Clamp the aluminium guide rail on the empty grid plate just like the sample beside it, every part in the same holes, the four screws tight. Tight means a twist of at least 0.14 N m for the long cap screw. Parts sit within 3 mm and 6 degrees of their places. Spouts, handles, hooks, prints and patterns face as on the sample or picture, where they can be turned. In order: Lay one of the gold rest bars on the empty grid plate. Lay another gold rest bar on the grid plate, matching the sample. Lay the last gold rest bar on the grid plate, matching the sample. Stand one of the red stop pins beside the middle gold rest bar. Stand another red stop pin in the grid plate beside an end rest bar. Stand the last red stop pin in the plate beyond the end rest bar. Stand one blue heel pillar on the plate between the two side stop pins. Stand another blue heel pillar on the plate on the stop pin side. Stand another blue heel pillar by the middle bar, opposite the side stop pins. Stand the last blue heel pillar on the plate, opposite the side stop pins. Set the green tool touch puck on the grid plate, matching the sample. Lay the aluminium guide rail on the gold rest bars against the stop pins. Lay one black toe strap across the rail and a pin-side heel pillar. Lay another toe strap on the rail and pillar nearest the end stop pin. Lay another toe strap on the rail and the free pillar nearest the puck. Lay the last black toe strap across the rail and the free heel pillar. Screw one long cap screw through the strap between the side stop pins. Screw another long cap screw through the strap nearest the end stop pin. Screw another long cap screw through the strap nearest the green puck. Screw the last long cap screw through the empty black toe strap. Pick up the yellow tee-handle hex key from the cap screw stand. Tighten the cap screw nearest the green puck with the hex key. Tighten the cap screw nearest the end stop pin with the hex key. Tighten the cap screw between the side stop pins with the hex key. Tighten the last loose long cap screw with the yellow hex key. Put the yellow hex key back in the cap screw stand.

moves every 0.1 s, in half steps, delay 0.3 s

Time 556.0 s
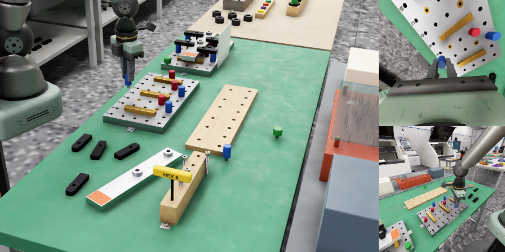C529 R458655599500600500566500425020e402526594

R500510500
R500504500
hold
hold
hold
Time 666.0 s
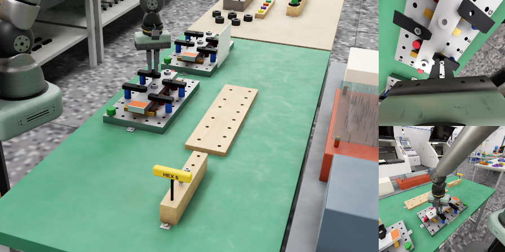C529 R476656624500600500400500494010e412534617

R500502500500610500500
R500502500500602500515
R500502500500562500500
R500500500500520500500
hold
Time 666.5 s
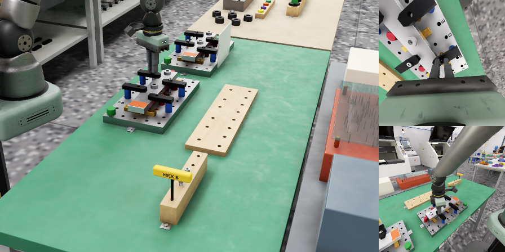C529 R476656624500600500444500583025e410536625

R500500500500492500500
R500500500500454500500
R500500500500412500500
R500500500500394500500
R500500500500390500500
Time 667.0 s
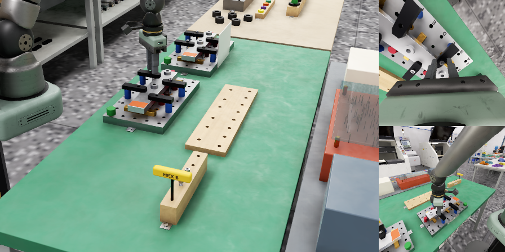C529 R476656624500600500439500579025e410536624

R500500500500390500500
R500500500500390500500
R500500500500392500500
R500500500500392500500
R500500500500390500500
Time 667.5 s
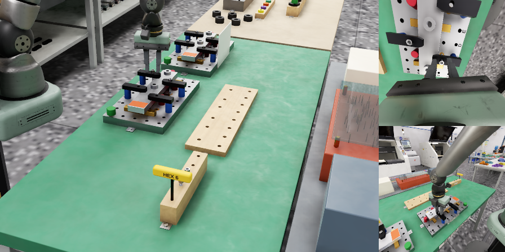C529 R476657624500600500401500487025e412534616

R500500500500390500500
R500500500500392500500
R500500500500392502500
R500500500500392502500
R500500500500390500500
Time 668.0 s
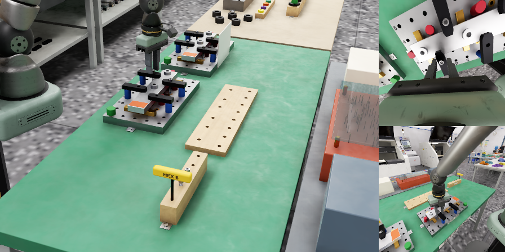C529 R476657624501600500462500408025e415533609

R500500500500390500500
R500500500500390500500
R500500500500392500500
R500500500500392500500
R500500500500390500500
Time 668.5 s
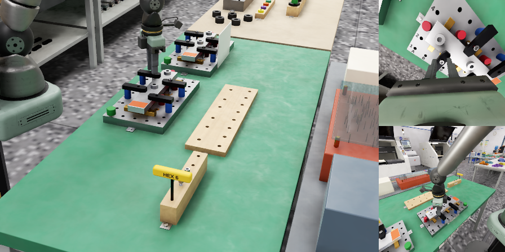C529 R476656624500600500561500421025e417533603

R500500500500390500500
R500500500500392500500
R500500500500392500500
R500500500500390500500
R500500500500390500500
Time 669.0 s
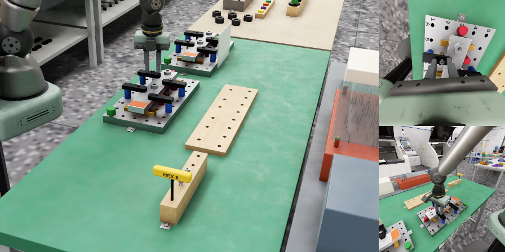C529 R476656624500600500599500514025e419533597

R500500500500392500500
R500500500500400500475
R500500500500438500500
hold
R500500500500498500500
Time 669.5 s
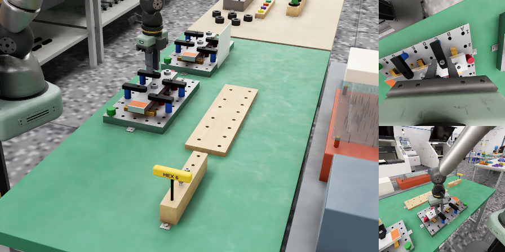C529 R476656624500600500539500592011e422533590

hold
hold
R500502498500546500500
R500502498500594500500
R500502500500610500500
R500502500500610500500
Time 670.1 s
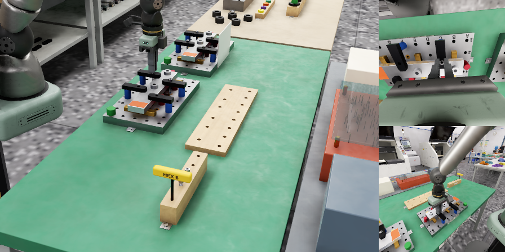C529 R476656624500600500544500590010e421533591

R500502498500610500500
R500502498500610500500
R498502498500610500500
R498502498500610500500
R498502498500610500500
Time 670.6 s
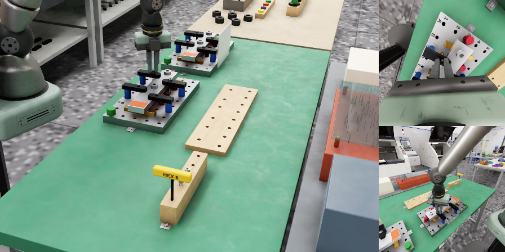C529 R476656624500600500600500507010e419533597

R498502498500610500500
R498502498500610500500
R498502500500610502500
R498502500500610502500
R498502500500610500500
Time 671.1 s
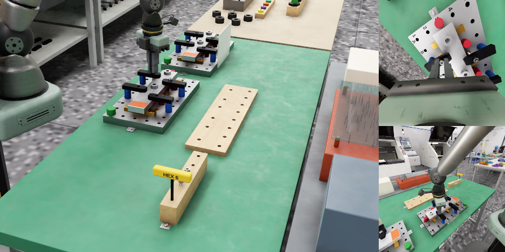C529 R476656624501600500556500417010e416532603

R498502500500610500500
R498502500500610500500
R498502500500608500500e494502515
R498502500500608500500
R498502500500610500500
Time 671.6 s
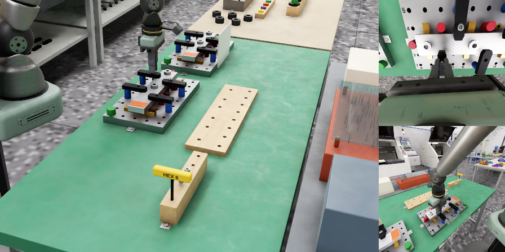C529 R476656624500600500455500411010e414533610

R498502500500610500500
R498502500500608500500
R498502500500608500500
R500502500500610500500
R500502500500610500500
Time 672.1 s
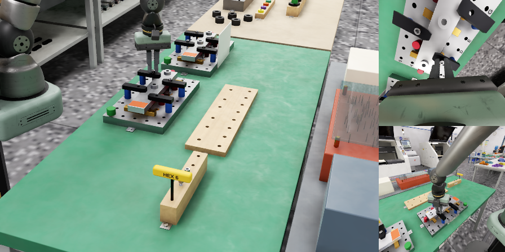C529 R476656624500600500400500494010e412534616

R500502500500610500500
R500502500500602500515
R500502500500562500500
R500500500500520500500
hold
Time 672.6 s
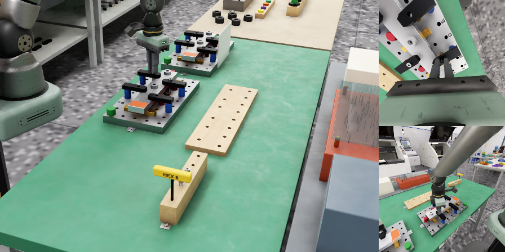C529 R476657624500600500444500583024e410537625

R500500500500492500500
R500500500500452500500
R500500500500408500500
R500500498500390500500
R500500500500386500500
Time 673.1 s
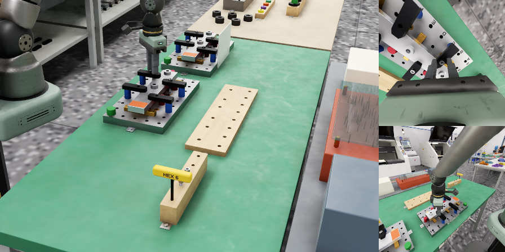C529 R476657624500600500439500579025e410536624

R500500500500386500500
R500500500500388500500
R500500500500388500500
R500500500500388500500
R500500500500388500500
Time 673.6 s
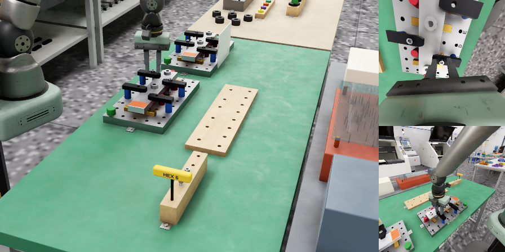C529 R476657624500600500401500484025e413534616

R500500500500386500500
R500500500500386500500
R500500500500388500500
R500500500500388502500
R500500500500388502500
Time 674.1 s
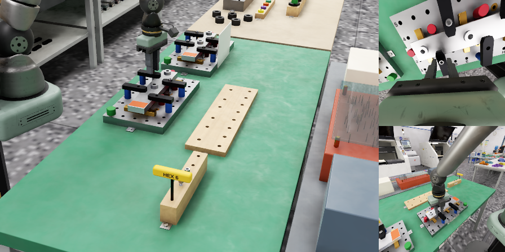C529 R476657624501600500469500405025e415533608

R500500500500388500500
R500500500500388500500
R500500500500386500500
R500500500500386500500
R500500500500388500500
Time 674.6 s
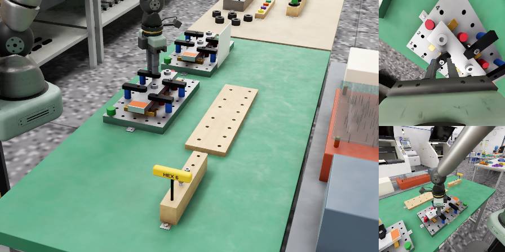C529 R476657624500600500569500428025e417533602

R500500500500388500500
R500500500500388500500
R500500500500388500500
R500500500500388500500
R500500500500386500500
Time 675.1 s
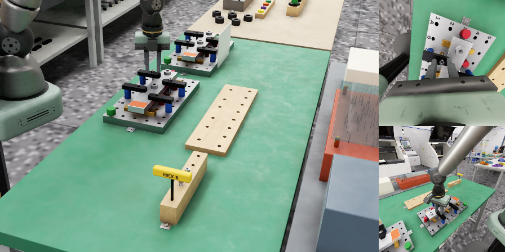C529 R476657624500600500596500528025e419533596

R500500500500386500500
R500500500500396500475
R500500500500436500500
R500500500500478500500
hold
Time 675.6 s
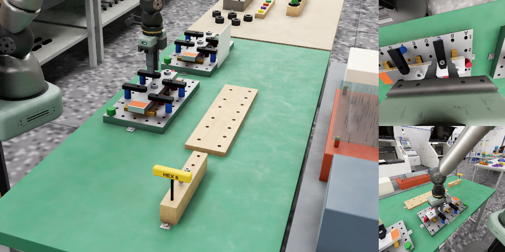C529 R476657624500600500523500597012e422534589

hold
hold
R498502500500548500500
R498502500500594500500
R498502500500610502500
R498502500500612502500
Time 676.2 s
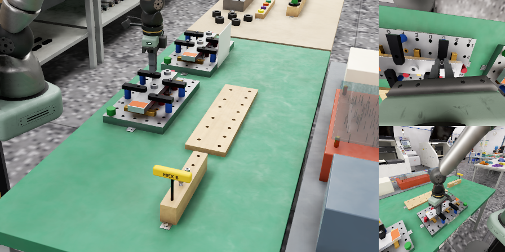C529 R476657624500600500527500596011e422534590

R498502500500610500500
R500502500500610500500
R498502500500612500500
R498502500500610500500
R498502500500610500500
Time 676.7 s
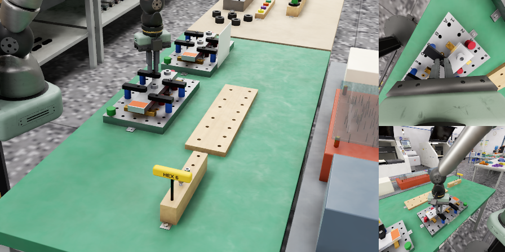C529 R476657624500600500597500524011e419533596

R498502500500610500500
R498502500500610500500
R498502500500612500500
R498502500500612500500
R498502500500610500500
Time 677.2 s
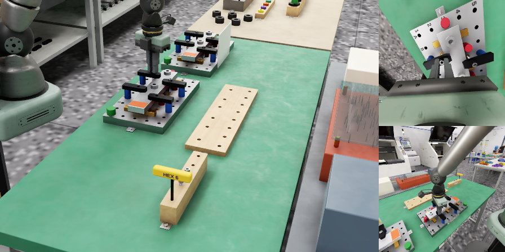C529 R476657624500600500568500427011e417533603

R498502500500610500500e496502516
R498502500500610500500
R498502500500610500500
R498502500500610500500
R498502500500610500500
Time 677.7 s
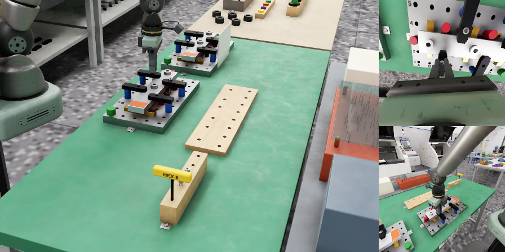C529 R476657624500600500469500405011e415533608

R498502500502610500500
R498502500502610500500
R498502500500610500500
R498502500500610500500
R498502500500610500500
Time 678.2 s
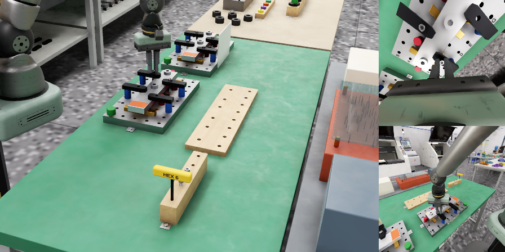C529 R476657624500600500402500481011e413534615

R498502500500610500500
R500502500500604500500
R500502500500564500500
hold
R500502500500502500500
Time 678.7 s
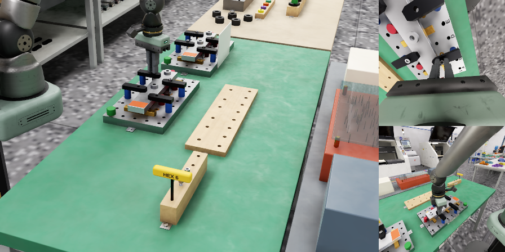C529 R476657624500600500434500575011e410536624

hold
R500502500500500500515
hold
hold
hold
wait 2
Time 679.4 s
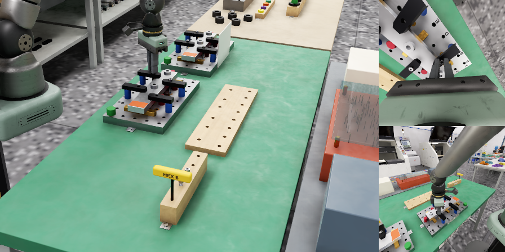C529 R476657624500600500442500581010e410537625

R500496498
R500482498
R500470496500496500500
R505470472500482500500
R513476443500466502500
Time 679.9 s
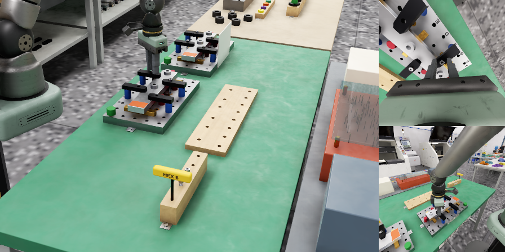C529 R476655623500600500441500581026e409536624

R518486418500450502500
R522496402500438500509
R523500394500432500500
R523500392500432500500
R523500392500432500500
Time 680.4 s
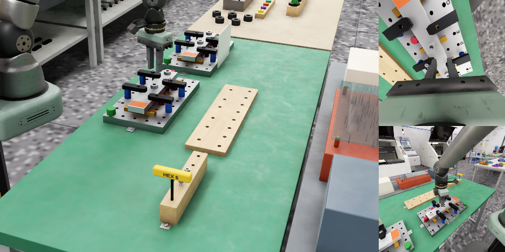C529 R480650606500600500416500554034e411533614

R524500390500430500500
R525500392500430500500
R525500392500430500500
R523500392498432498500
R523500392498432498500
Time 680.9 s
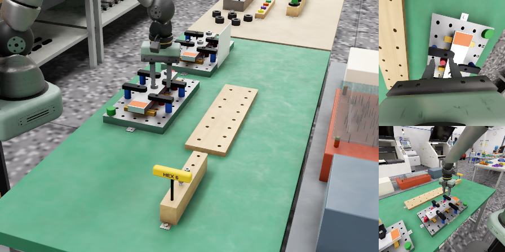C529 R487650576500600500400500491035e421534600

R523498392500430500500
R526500390500430500500
R525500392500432500500
R523500394500432500500
R523500392500430500500
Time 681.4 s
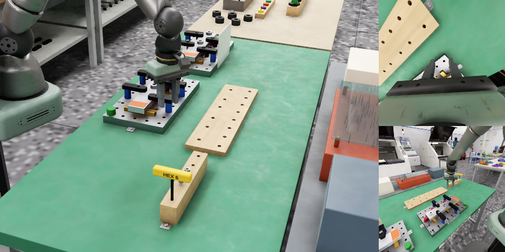C529 R494650546500600500427500431035e430539583

R524498390498430500500
R525500392498432498500
R523500392500432498500
R523500392500432500500
R523500396500434500500
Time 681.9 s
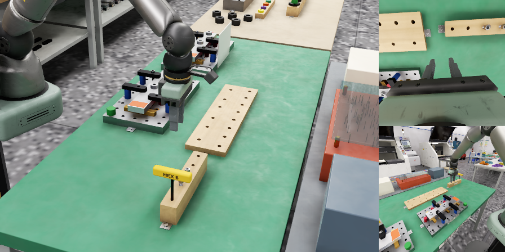C529 R500650516500600500485500401035e438548564

R521508410500442500500
R515516425498452498500
R509522459498472498500
R504522486
R502516500
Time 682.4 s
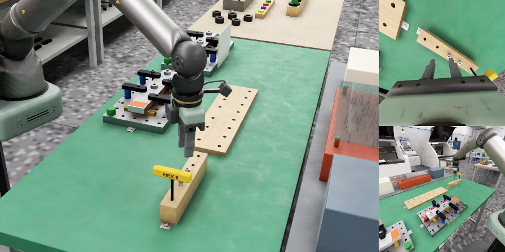C529 R506651489500600500541500409035e442562545

R500512502500500500500
hold
hold
hold
R500510500
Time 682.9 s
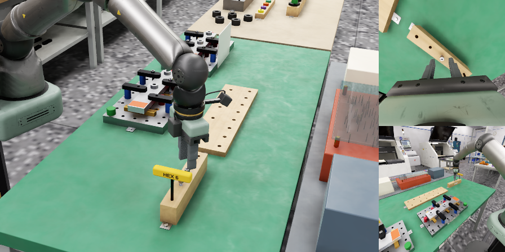C529 R507655488500600500545500411035e443564543

R500522500
R498524500
R498520500
R500512500
hold
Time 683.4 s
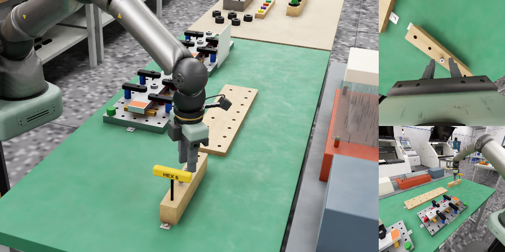C529 R506659488500600500545500411035e444565542

R500500500
R500500500500500500466
hold
hold
hold
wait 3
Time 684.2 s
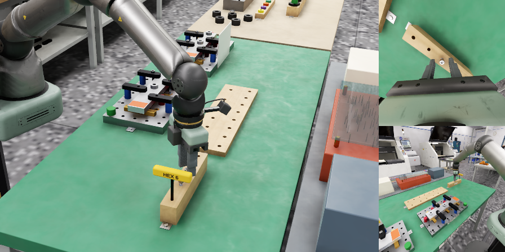C529 R506660487500600500545500411026e444566542

hold
R500480500
R500458500
R500436500
R500426502500498500500
R494436517500488500500
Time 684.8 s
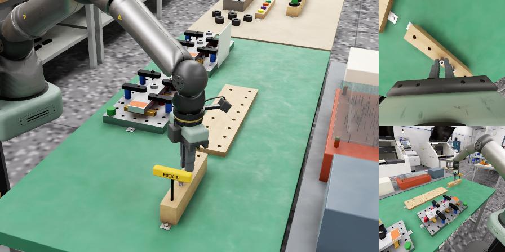C529 R506656488500600500545500411012e443564543

R487456537500472500500
R478476562500454500500
R470488583500438500500
R466492593500432500500
R466494595500430502500
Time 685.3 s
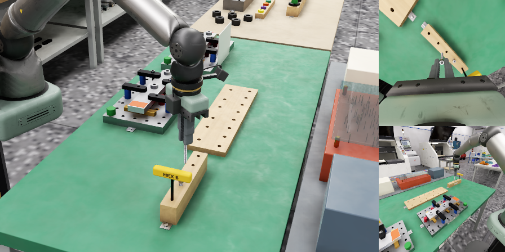C529 R504642495500600500563500422012e436553549

R466494595500428502500
R464494594502428500500
R464494594502428500500
R466494595500428500500
R466494597500430500500
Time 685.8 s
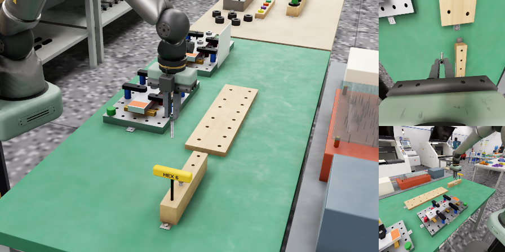C529 R494640522500600500598500479012e423539560

R466494595500430502500
R466494595500428502500
R466494595502428500500
R466494595502430500500
R466494597500430500500
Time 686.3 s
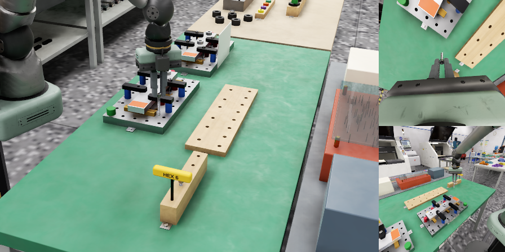C529 R484638548500600499588500547012e411530570

R466494597500428500500
R464494594502428502500
R466496595502430502500
R469496591500434500500
R476498568500448500500e479494507
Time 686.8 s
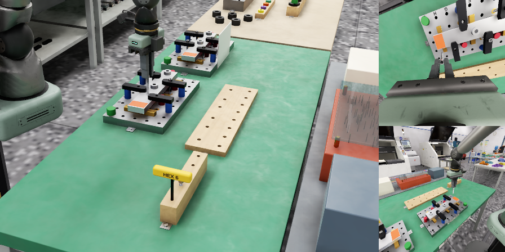C529 R475637575500600500538500593012e401526579

R482502544502464500500e492498485
R488504535502472500500e499502472
R487504537500474500500e502504470
R490510529500480500500e508506471
R496520514e518508470
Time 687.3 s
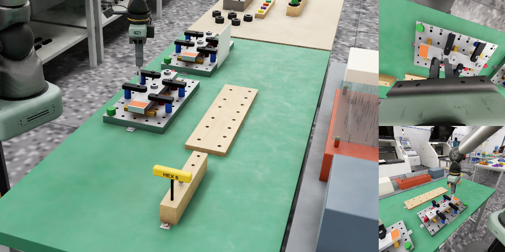C529 R468637592500600500492500600012e396525579

R500522504502498500500
R500516500
R500508500
hold
hold
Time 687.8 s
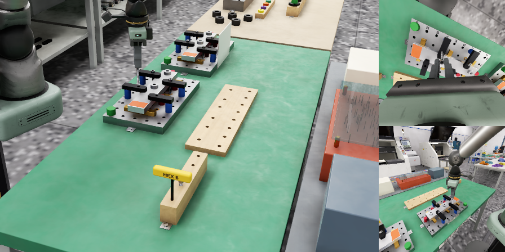C529 R467641596500600500483500599012e400526573

hold
R500504500498500500500
R500510500
R500514500498500500500
R500514500
R500508500
